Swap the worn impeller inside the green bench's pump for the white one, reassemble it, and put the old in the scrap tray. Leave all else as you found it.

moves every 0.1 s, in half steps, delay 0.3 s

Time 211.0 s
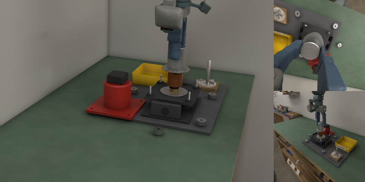C521 R528580524500600500468500405049e600460494

R511494450
R513518436
R515536422
R519542410
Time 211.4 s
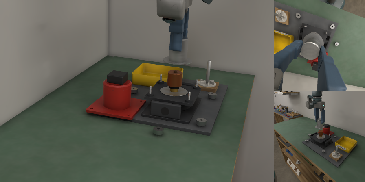C521 R529573521500600500468500405049e604457491

R521544406
R521542406
R521544406
R519544408
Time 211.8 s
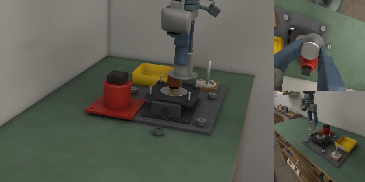C521 R531580505500600500468500405049e603456485

R517542418
R515540432
R513548454
R508558474
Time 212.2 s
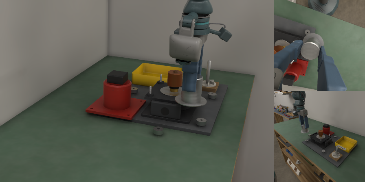C521 R535590484501600500468501405049e600456477

R504566490
R502562496
R504546500
R504528500
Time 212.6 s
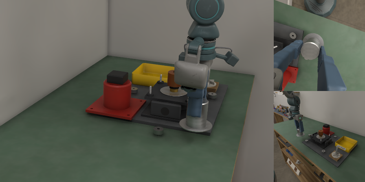C521 R537601474501600500468500405049e594461472

R504510502
hold
hold
R502502500500500502513
